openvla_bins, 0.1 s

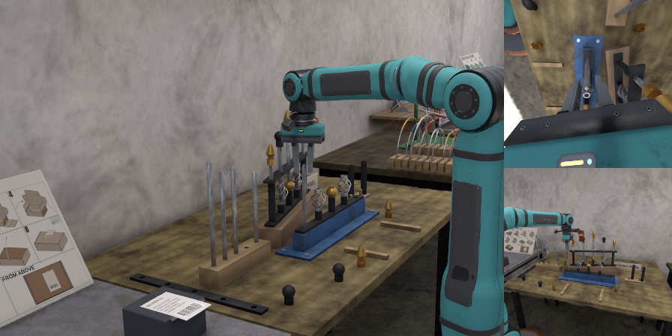R 140 0 1758, 3 97 23, -95 -4 31, 26. Base. Camera 1410, -3 -97 -23

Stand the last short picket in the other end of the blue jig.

124 115 123 128 118 126 61 128 128 128
